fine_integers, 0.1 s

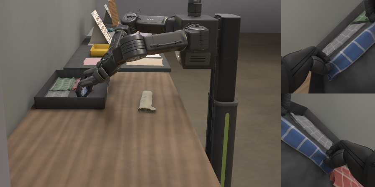R 577 -94 42, 23 0 -97, 97 1 23, 1, tips 16 36 102, 18 50 106, 4 49 105, -11 44 102, -23 45 92. L 577 90 42, 23 -1 -97, -97 2 -23, 0, tips 15 -35 103, 17 -49 106, 4 -48 105, -11 -44 102, -23 -44 91. Base. Camera 380 1883 570, -4 -96 -27, -100 4 1
57707,-9448,4214,20850,21137,2436,108,1569,3592,10248,1817,5021,10553,398,4900,10524,-1101,4358,10231,-2326,4460,9195,57685,8976,4175,-20835,21200,-2469,48,1490,-3540,10315,1748,-4926,10569,392,-4770,10528,-1103,-4360,10209,-2316,-4434,9136,0,0,0

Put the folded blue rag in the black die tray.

56735,-9416,3531,21107,21414,1823,0,1498,5006,9632,1726,3820,10122,411,4332,10272,-1094,4314,10216,-2330,4454,9195,56813,9011,3492,-21119,21490,-1914,0,1492,-5099,9625,1703,-3688,10091,366,-4289,10303,-1088,-4279,10174,-2305,-4495,9135,6,-3,-1
